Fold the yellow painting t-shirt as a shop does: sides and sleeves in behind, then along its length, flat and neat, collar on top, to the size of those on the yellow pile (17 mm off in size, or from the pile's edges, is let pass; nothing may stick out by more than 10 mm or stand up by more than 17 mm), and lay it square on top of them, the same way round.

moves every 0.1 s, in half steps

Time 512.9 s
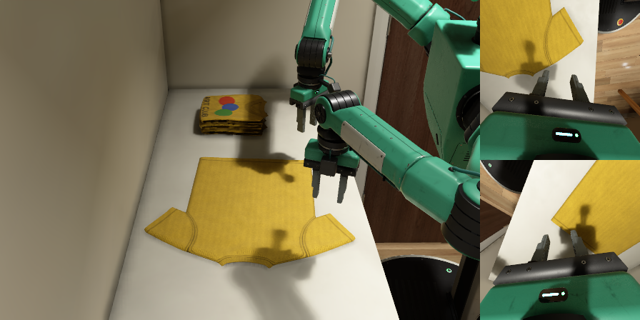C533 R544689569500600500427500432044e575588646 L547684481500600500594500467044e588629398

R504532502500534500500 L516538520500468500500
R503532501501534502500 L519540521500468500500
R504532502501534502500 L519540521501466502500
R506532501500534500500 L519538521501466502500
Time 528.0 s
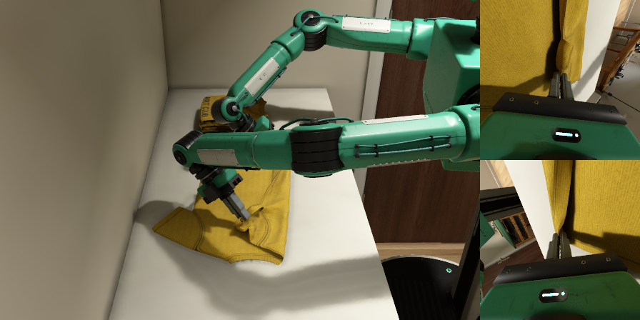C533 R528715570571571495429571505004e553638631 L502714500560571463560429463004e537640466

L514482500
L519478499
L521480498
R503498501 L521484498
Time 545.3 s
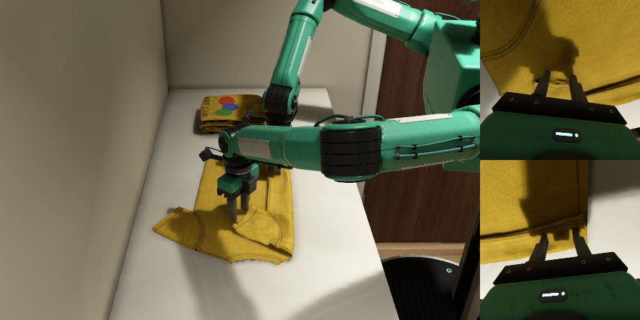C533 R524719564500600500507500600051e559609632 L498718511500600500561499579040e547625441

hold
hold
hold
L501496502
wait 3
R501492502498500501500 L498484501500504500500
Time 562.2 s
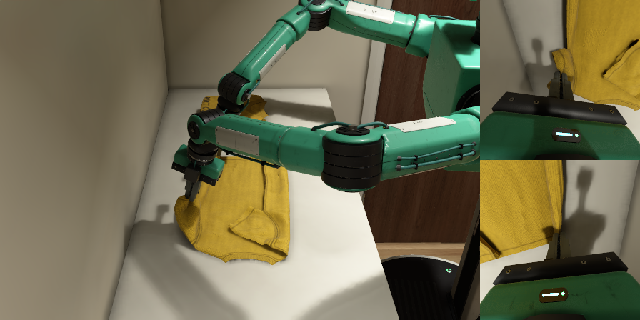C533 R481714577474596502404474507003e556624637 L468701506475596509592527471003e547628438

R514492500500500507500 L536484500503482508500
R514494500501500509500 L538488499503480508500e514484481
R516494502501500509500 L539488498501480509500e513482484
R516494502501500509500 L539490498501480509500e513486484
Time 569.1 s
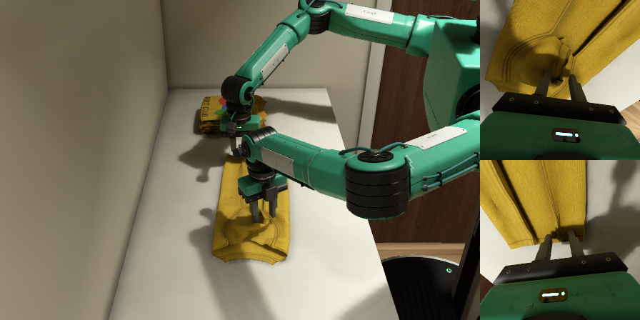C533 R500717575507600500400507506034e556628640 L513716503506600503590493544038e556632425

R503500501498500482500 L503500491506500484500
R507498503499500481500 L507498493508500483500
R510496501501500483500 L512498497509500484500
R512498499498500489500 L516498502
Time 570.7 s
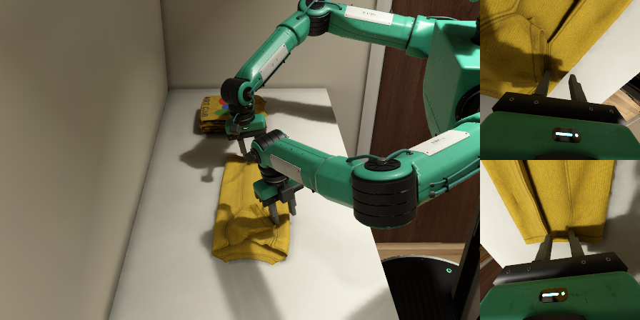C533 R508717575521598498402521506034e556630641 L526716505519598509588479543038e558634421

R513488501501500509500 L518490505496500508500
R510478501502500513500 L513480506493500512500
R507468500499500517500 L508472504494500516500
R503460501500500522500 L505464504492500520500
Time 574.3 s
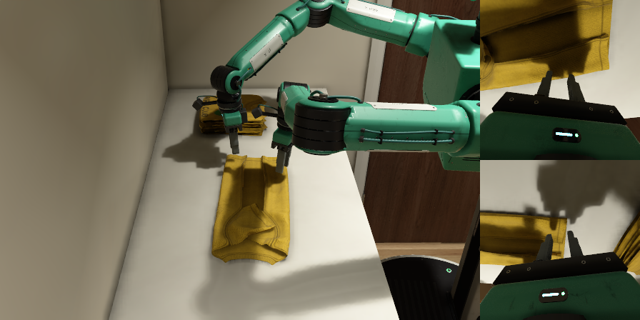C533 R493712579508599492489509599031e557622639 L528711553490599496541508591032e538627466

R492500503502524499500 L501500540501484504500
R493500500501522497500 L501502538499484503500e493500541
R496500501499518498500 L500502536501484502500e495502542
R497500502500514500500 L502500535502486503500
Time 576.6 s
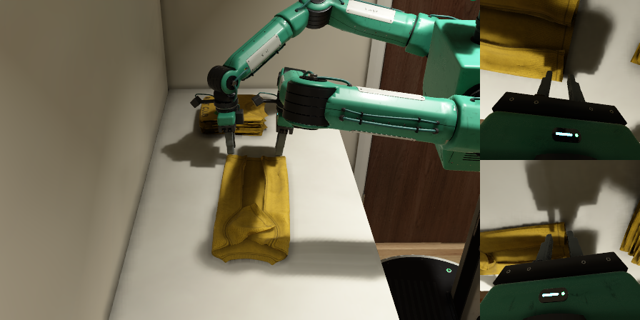C533 R491713579508599490507509599031e556623638 L527713577485599492507509599032e536629493

R503498498
hold
hold
R503506501 L503504498
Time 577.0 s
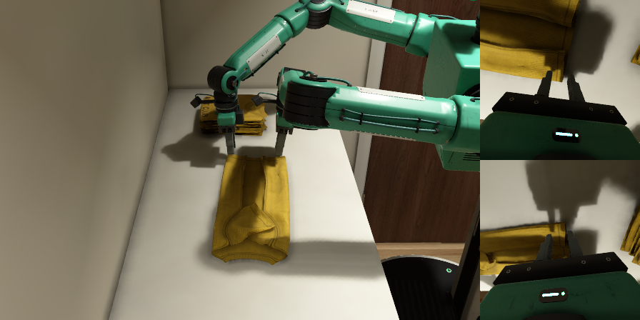C533 R491713579508599490507509599031e556623638 L527713577485599492507509599032e536629493

R503512501 L502512496502500499500
R503516501 L501518497
R502518499 L501518497
R503518501501498502500 L502516496
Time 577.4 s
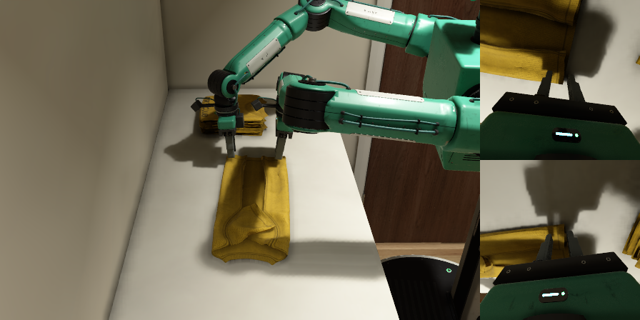C533 R491716579508599490507509599031e556625637 L527716577486599492507509599032e535631493

R504514499 L502512496
L502506499
L502502499
R502498499
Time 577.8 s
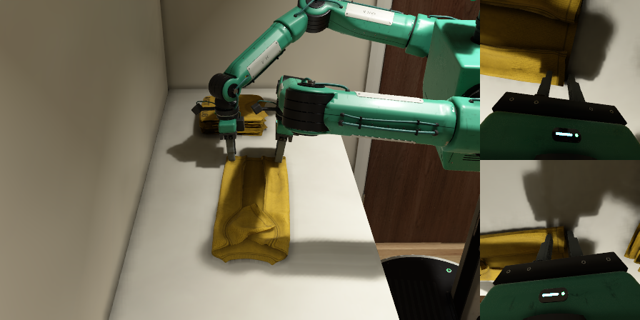C533 R492718579508599491507508599031e556626637 L527718576486599492507509599032e535632493

hold
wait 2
R502502499 L502500499
R502504499 L502504499
R502506499 L499504498
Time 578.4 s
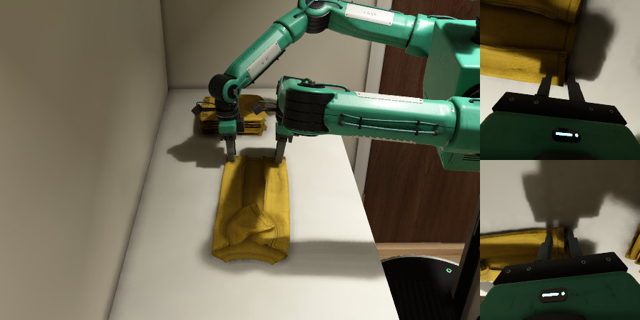C533 R492719579508599491507509599031e556627637 L527719576486599492507509599032e535633493

R502504499 L499504498
R503504498 L502504499
R503504498 L502504499
R502504499 L502504499
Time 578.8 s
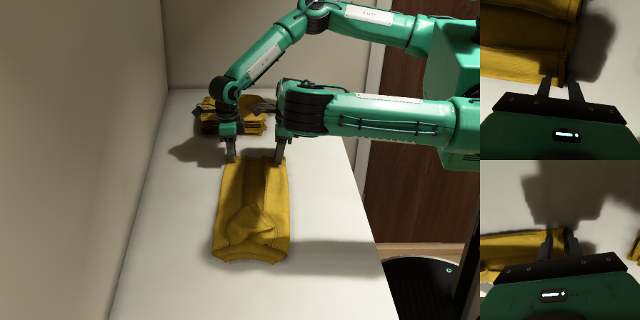C533 R492720579508599491507509599031e555627637 L527720576486599492507509599032e535633493

R502504499 L502506499
L501506497
R503504501
R503506501
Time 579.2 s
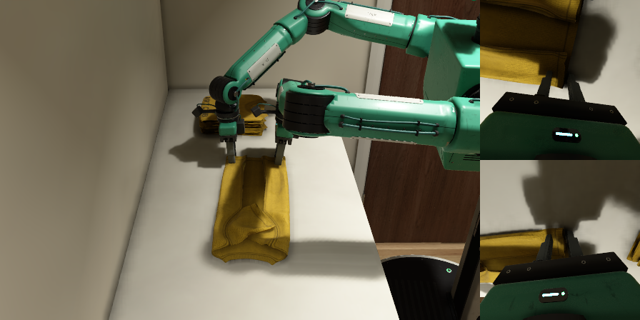C533 R492721579507599491507509599031e555627637 L527721576486599493507508599032e535634493

hold
R502504499
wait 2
R502504499502500499497 L501504497500498500497
hold
R503504501500500500497 L500504500500500500497
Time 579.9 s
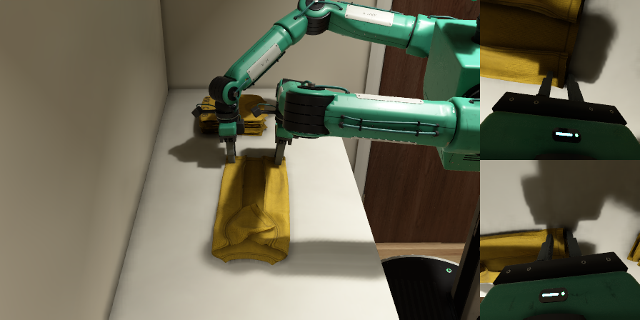C533 R492721578508599491507508599028e555628637 L527721576486599493507508599029e535634493

hold
R504506502502500499497 L500504500501500502497
hold
R503504501502500499497 L502504499500500500497
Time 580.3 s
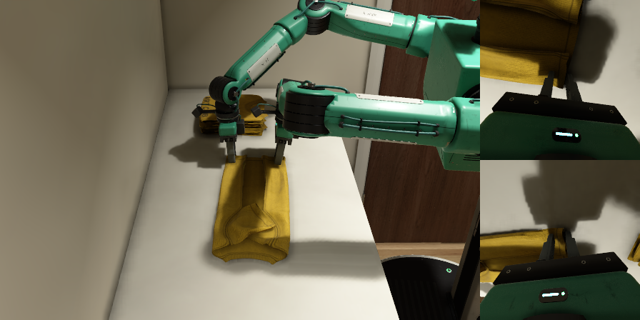C533 R492720578508599491506509599023e555628637 L527721576485599493507508599024e535634493

hold
R502506503502500499497 L501504502500500500497
hold
R504506502500500500497 L501504502503500501497
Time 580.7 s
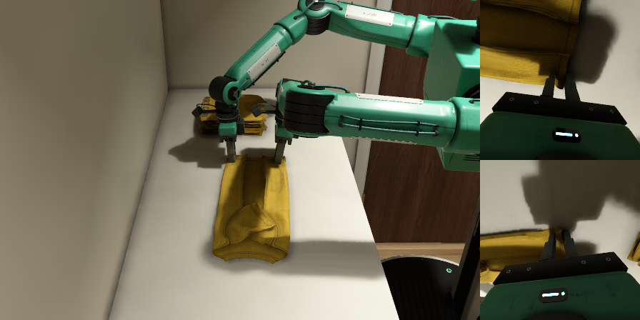C533 R492720578508599491506509599018e555628637 L527721576486599492507509599020e535634493

R503504501
R501504502502500499497 L502504499500500500497
hold
R502506503502500499497 L503506501502500499497
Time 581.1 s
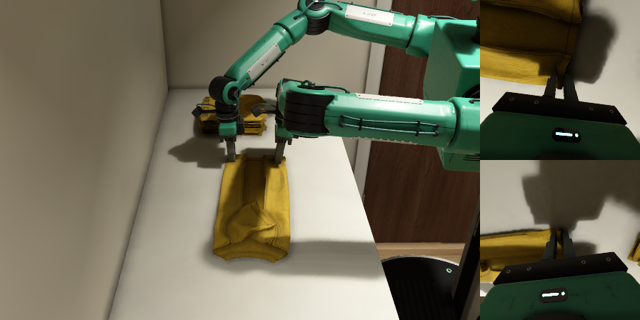C533 R492720578508599491506509599014e555628637 L527720576485599492507509599015e535634493

hold
R504506502500500500497 L501504502500500500497
hold
R502506503502500499497 L503504501500500500497
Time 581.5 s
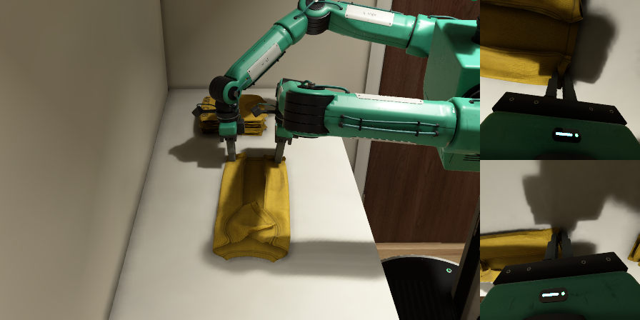C533 R492720578507599490506509599008e555628637 L527720576486599492507509599011e535634493

L502504499
hold
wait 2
R501504502502500499507
hold
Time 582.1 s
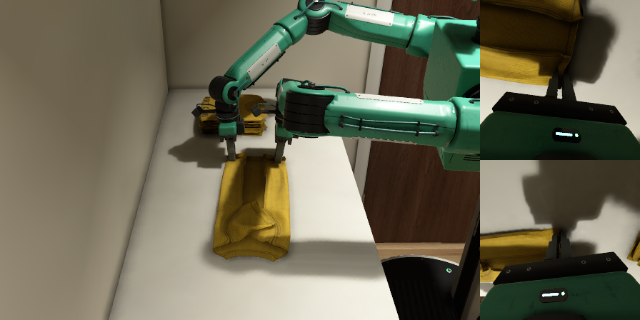C533 R492720578508599491506509599005e555628637 L527720576486599492507509599009e535634493

hold
hold
hold
R503490501503502501505 L502490499504500499497
R503474501504502499500 L501474497507502500500
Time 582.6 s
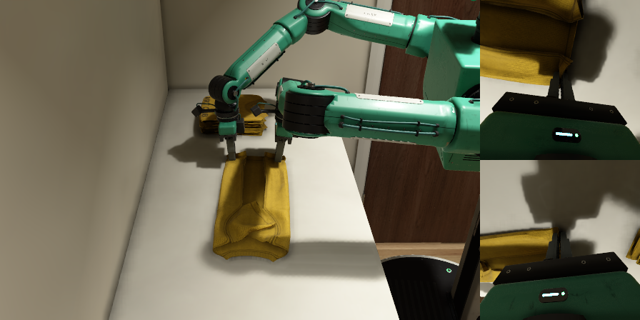C533 R492719579508599492507508599005e555627637 L527719576486599494507507600005e535633492

R502462496506502501500 L501462494
R503458491506500501500 L503458493506500501500
R503460491504500499500 L503458491507500500497
R502460489506500498500 L501462487506500498500
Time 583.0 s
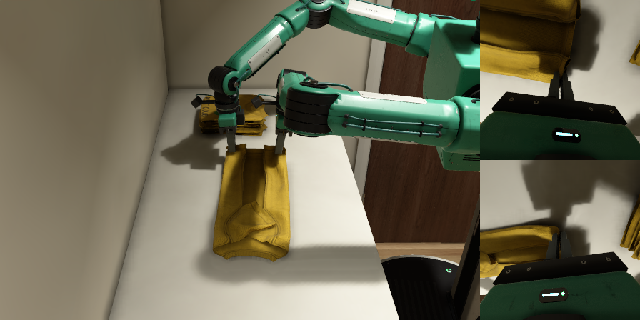C533 R492711577508600495508504600005e556622635 L527711574486599498507503600004e535629487

R501462487506500498500 L500462486504500499500
R500462486507500500500 L501462483504500499500
R501464483 L502462482506500498500
R501464480504500499500 L501464480506500498505
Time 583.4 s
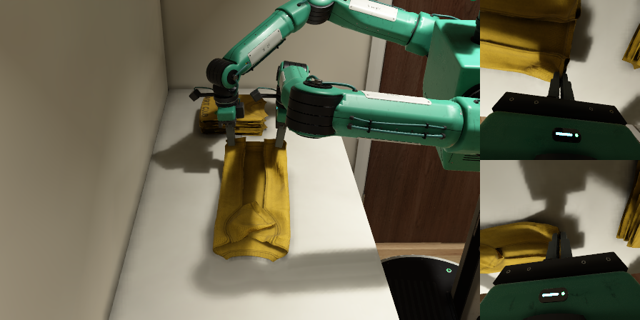C533 R492703574509600500508500600005e556617631 L526703571487599503507498600004e536626480

R500464478506500498500 L500466478504500499500
R501466476507500500500 L501468476504500499500
R499468474506500501500 L502468474506500501500
R501468473506500501500 L501468473506500501500
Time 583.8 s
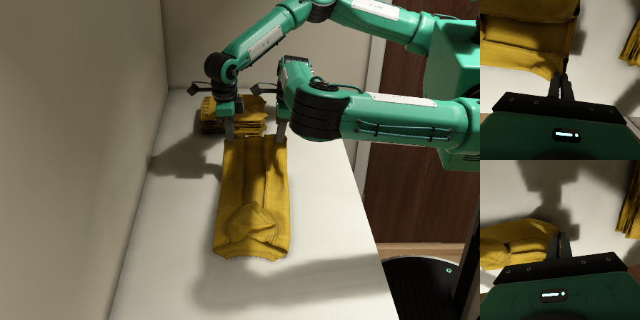C533 R491697569509600504507496600005e556614625 L526697566486599506507495600005e537623472

R501468473504500499500 L500468471504500499500
R500470468504500499500 L500470468506500498500
R500474468506500498500 L500472468
R499474467507500500500 L499474467504500499500e513490458
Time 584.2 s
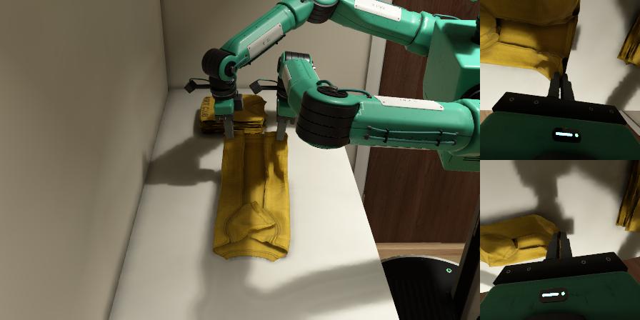C533 R491690562510599507507492599005e555612617 L526690559487599510507491599005e540621463

R499474467506500501500 L498476465504500499500
R501476466506500501500 L500476464506500498500
R499478462506500501500 L500478464506500498500
R500480464504500499500 L500482464504500499500
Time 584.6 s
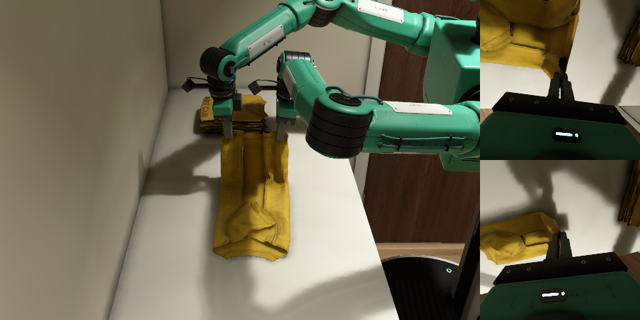C533 R490685553509599512508487599005e555612608 L525685550488598514507486599005e543619452

R500488478 L500488478503500501500
L502494496
R502498503
hold
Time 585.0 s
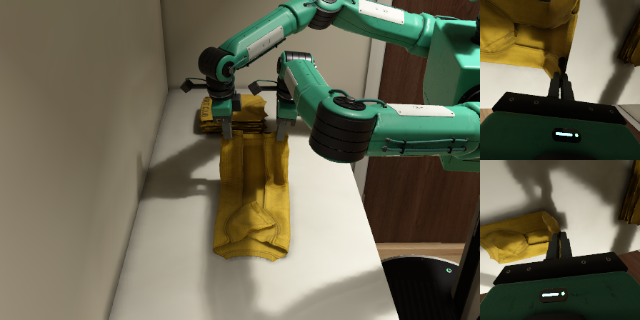C533 R490684551510599512508487599005e555612605 L525684549487598515507486599005e544619449

hold
hold
hold
hold
R503498505 L502498503
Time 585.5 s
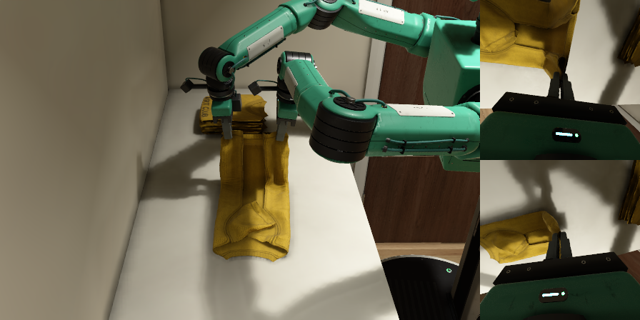C533 R490684551510599513507487599005e555612604 L525684548487598515507486599005e544619449

R504498509 L503498508 B500501501
R504498514 L503498512500502500500 B500503503
R505498518 L504498517 B500504504
R506498523501502502500 L505498518 B500505505
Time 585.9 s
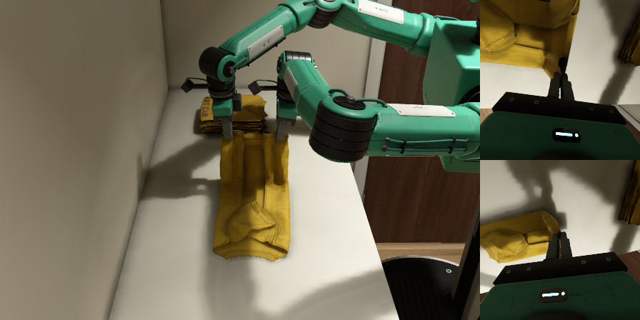C533 R490684551510599513507487599005e555611605 L525684549488598515507486599005e544619449

R506498530500504500500e501494516 L505500526500502500500 B501506506
R506498534500504500500 L506498530501504502500 B501508507
R506498537 L506498534501504502500 B500509508
R506498542500504500500 L507498536500504500500 B500510509
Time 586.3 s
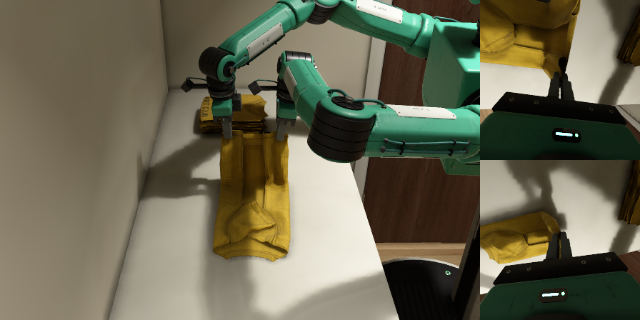C533 R490684552509599513507487599005e554608606 L525684549487598515507485599005e544619449

R510496547500504500500 L508498540500504500500 B501510511
R508498552500504500500 L507498546500504500500 B501511512
R508500555502506499500 L507500550500506500500e487494549 B500512512
R510498558502506499500 L508498552500506500500e487496549 B500514513
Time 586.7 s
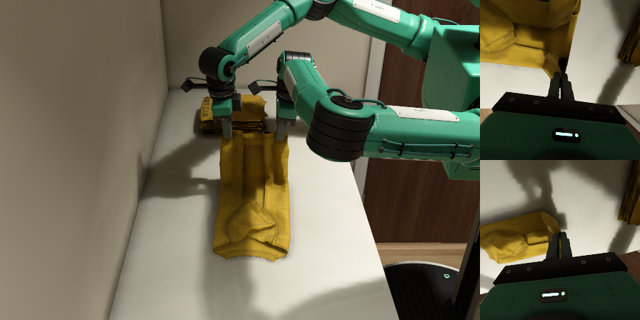C533 R490684552510599513507486599005e552606607 L525684549488598515507486599005e543619449

R511496560500506500500 L511496553501506502500 B501515514
R510496561500506500500 L510498554501506502500 B501515515
R509498564500506500500 L507500558500506500500 B501515515
R511498567500506500500 L510498561500506500500 B501516515
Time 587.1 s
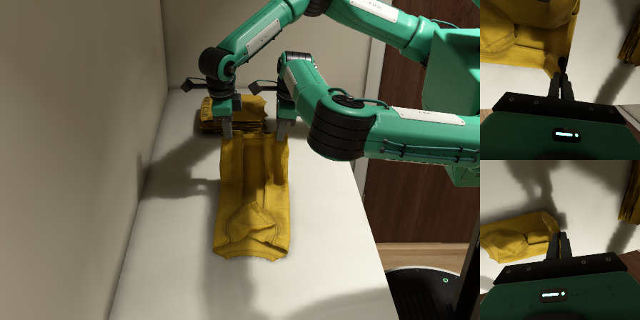C533 R490684551510599513507486599005e550604607 L525684549487598515507486599005e544619449

R512498572500506500500 L511498563500506500500 B501516516
R511498570500506500500 L510498561500506500500 B500516516
R511498570500506500500e516492549 L511498563501506502500 B500517517
R512498572500506500500 L512498564501506502500 B501518517
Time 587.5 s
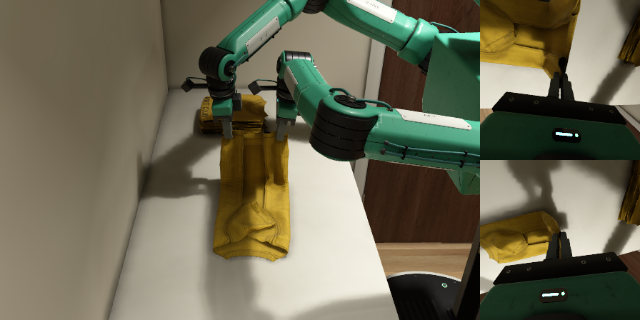C533 R490684552510599512507487599005e550601608 L525684549487598515507486599005e545619449

R512496569503506501500 L511498563502506499500 B501517517
R511498570502506499500 L508498562502506499500 B501517516
R511498570500506500500 L510498561501508502500 B500517516
R512498569500508500500 L511498560501508502500 B500516516
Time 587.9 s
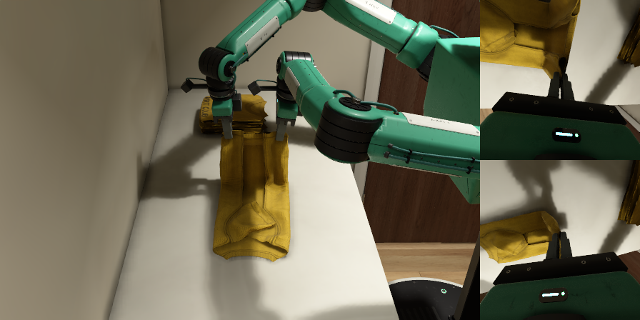C533 R490684552510599513507486599005e549600607 L525684549487598515507486599005e547620449

R512498564500506500500 L511498560500506500500 B501515516
R509498564500506500500 L510498558500506500500 B501516515
R508500562500506500500 L508500555500506500500 B501516515
R509498557503506501500e519498535 L509498549501506502500 B501514514
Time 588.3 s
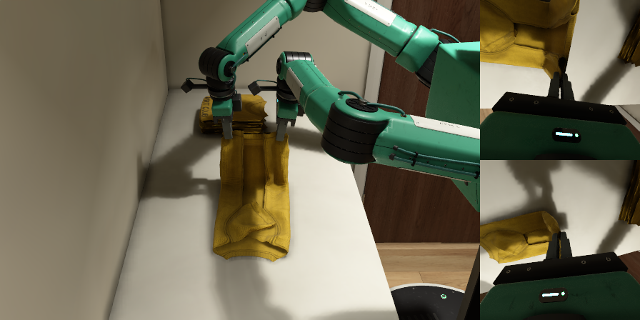C533 R490684552510599512507487599005e550601607 L525684549488598515507486599005e550621450

R510494554503506501500e518496531 L509496549501504502500 B501513514
R510496554e516502535 L508498548500504500500 B500513513
R510498551500504500500e515504533 L507498543500504500500 B500513512
R507498543500504500500 L507496539501504502500 B500511510
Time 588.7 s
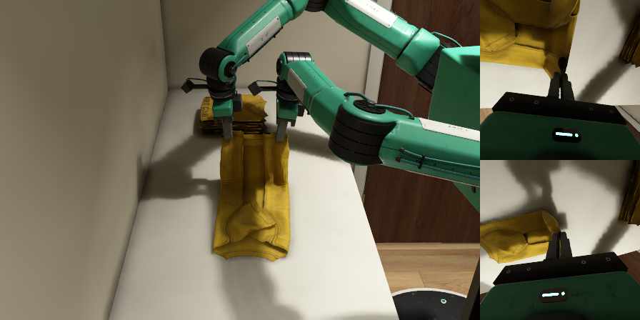C533 R490684551510599513507486599005e551600605 L525684549488598515507486599005e554622450

R507498539500504500500 L507498536501504502500 B501510510
R506498537500504500500 L506498534500504500500 B501509509
R505498533 L504498528500504500500 B500508508
R506498527500502500500 L506498523 B500507507
